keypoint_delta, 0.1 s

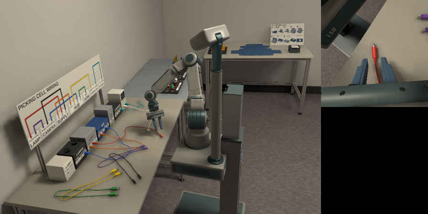R -81 927 1584, 18 89 -41, -92 1 -39, 26. Base. Camera 980, -3 44 90, 100 8 0

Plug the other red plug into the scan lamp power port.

R504514487500500500500500500 B500500500
